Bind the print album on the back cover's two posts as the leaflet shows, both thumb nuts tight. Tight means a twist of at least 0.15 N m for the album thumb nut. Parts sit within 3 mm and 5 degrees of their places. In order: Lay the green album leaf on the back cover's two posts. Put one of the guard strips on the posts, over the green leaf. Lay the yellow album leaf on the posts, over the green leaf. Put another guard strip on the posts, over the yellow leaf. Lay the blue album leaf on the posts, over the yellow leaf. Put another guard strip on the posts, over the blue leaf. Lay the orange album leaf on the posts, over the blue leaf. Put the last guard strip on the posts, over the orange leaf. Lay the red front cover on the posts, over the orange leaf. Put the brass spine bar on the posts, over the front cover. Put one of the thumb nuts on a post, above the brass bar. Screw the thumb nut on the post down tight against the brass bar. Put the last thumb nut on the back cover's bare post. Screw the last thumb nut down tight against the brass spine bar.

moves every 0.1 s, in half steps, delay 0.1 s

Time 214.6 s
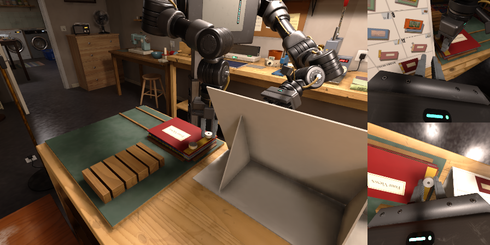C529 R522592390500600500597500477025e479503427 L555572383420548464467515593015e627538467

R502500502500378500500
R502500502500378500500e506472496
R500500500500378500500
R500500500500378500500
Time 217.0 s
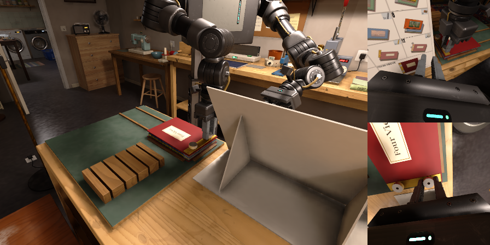C529 R522593390500600501574499568025e480500427 L555572384420548464467515593015e627538467

R500500500500622502500
R500500500500614502500
R500500500500574500500
R500500500500532500500
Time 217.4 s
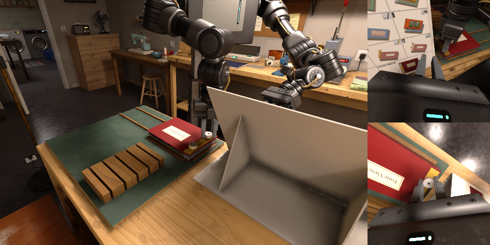C529 R522593390500600501600500502025e480502427 L555572384420548464467515593015e627538467

hold
hold
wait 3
R500502498
hold
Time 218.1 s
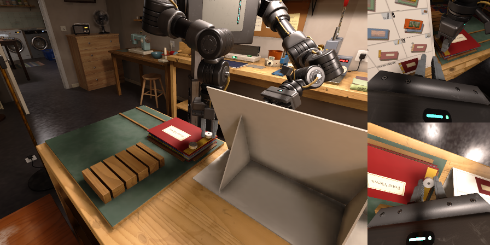C529 R522593390500600501598500479025e480503427 L555572384420548464467515593015e627538467

hold
hold
R500502498500454500510
R500502498500408500507e506478498
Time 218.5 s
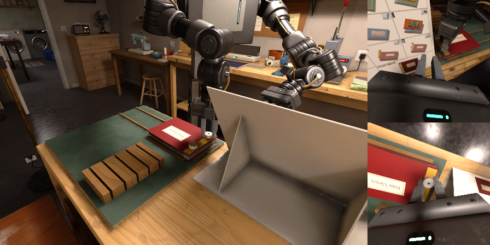C529 R522593390500600501598500480025e480503427 L555572384420548464467515593015e627538467

R502502500500380500500
R502498502500378500500
R500498502500380500500
R498498500500380498500e506470496
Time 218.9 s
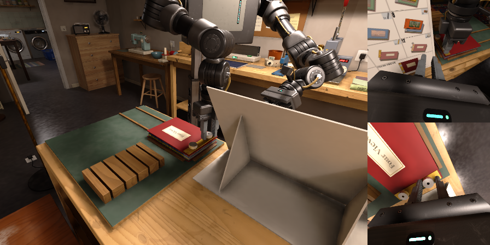C529 R522593390500600501583500556032e481499427 L555572383420548464467515593015e627538467

R500500500500378498500
R500500500500378500500
R500498500500380500500
R500498502500378500500
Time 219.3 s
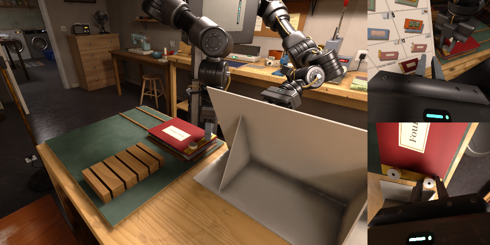C529 R522593390500600501526499597032e483493426 L554572383420548464467515593015e627538467

R500498500500378500500e504494500
R500500500500378500500
R500502500500380498500e498500502
R500500500500394498483e494506498
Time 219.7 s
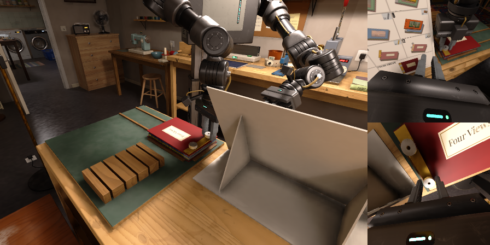C529 R522593390500600501437499578032e484491426 L555572384420548464467515593015e627538467

R500500502500472500500
R500500500500556500500
R500500498498608500500
R500500498500622500500
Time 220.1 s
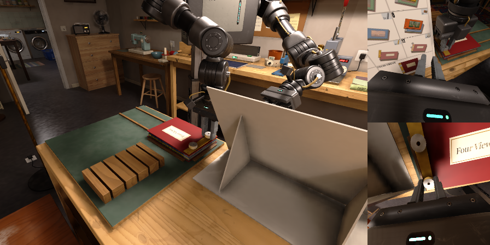C529 R522593390500600501433499575024e483493426 L554572384420548464467515593015e627539467

R500500500500624500500
R500500500500622500500e492524501
R500500500500620500500
R500500500500622500500e498510500
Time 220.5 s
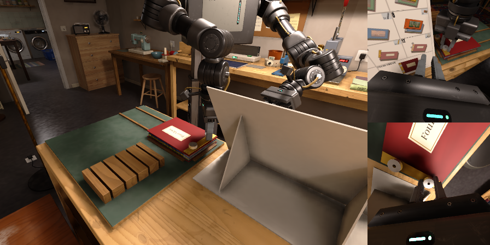C529 R522593390500600501510499599024e481499427 L555572383420548464467515593015e627539467

R500500500500622500500e502498498
R500500500500622502500
R500500500500622502500e504502500
R502500500500622500500
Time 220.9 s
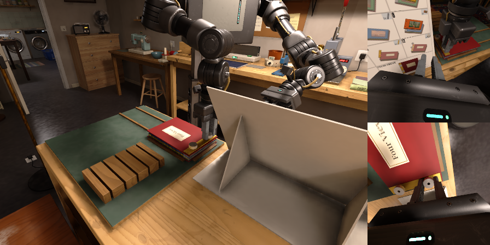C529 R522593390500600501581500559024e480500427 L555572384420548464467515593015e627538467

R502500500500620500500e500512500
R500500500500614500500
R500500500500576500500
R500500500500534500500
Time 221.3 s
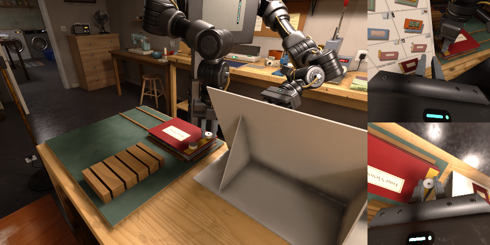C529 R522593390500600501599500485024e480503427 L554572384420548464467515593015e627538467

hold
hold
R500500500500452500510
R500500500500406500507
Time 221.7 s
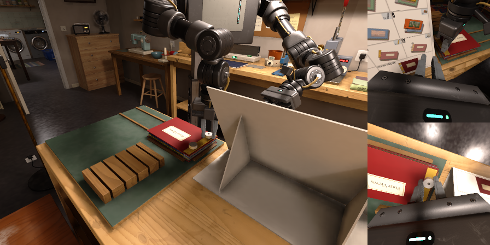C529 R522593390500600501598500479024e480504427 L555572384420548464467515593015e627538467

R500500500500380500500e506474496
R500500500500380500500
R500498500500380500500
R500500500500378500500
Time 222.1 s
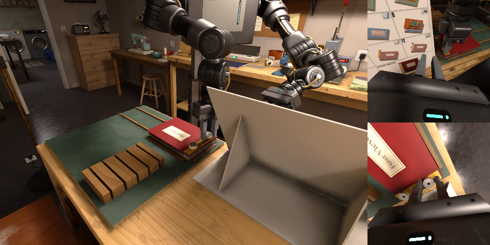C529 R522593390500600501583500555031e481500427 L555572383420548464467515593015e627539467

R500500500500378500500e512468499
R500500502500378500500
R500498500500378500500
R500498500500380498500
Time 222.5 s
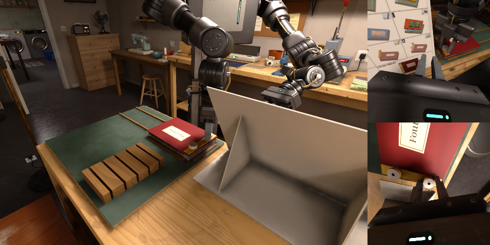C529 R522593390500600501515500599031e483494426 L555572383420548464467515593015e627538467

R500500500500380498500
R500498500500378500500e504494498
R500500502500378500500e500502500
R500500500500394500484
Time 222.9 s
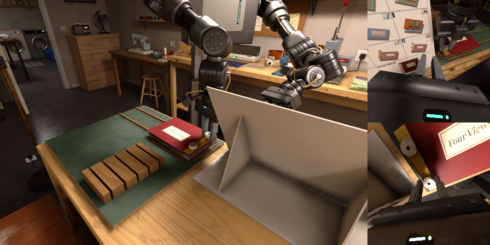C529 R522593390500600501437499578031e484490426 L555572384420548464467515593015e627538467

R500502500500472500500
R502498500500556500500
R502498500500608500500
R502498500500620500500
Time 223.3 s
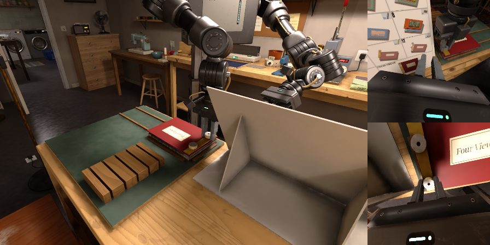C529 R522593390500600501433499574025e484492426 L554572383420548464467515593015e627538467

R502498500500624500500
R502498500500624500500
R502500500500622500500
R502500500500622500500e494522504
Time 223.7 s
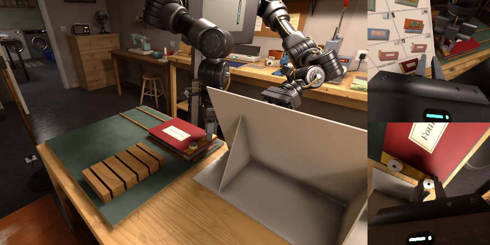C529 R522593390500600501500499600025e482498427 L554572383420548464467515593015e627538467

R502500500498622500500e494512502
R502500500498622500500e496498500
R500500500500622500500
R500500500500622500500e502500498
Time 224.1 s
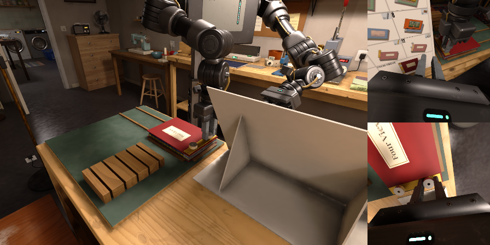C529 R522593390500600501574500567025e480501427 L554572384420548464467515593015e627538467

R500500500500620500500
R500500500500614500500
R500500500500576500500
hold
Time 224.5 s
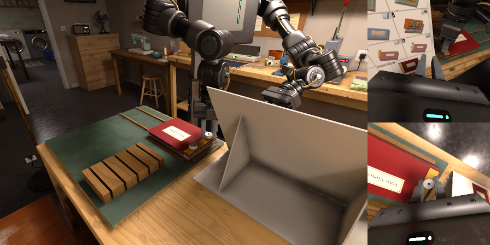C529 R522593390500600501599500485025e480502427 L555572384420548464467515593015e627538467

hold
hold
R500500500500454500510
R500500500500408500507e508476495
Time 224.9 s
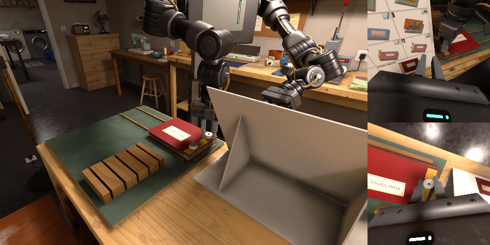C529 R522593390500600501598500478025e480503427 L555572384420548464467515593015e627538467

R500500500500382500500
R500500500500378500500
R500498500500378500500
R500498500500378500500
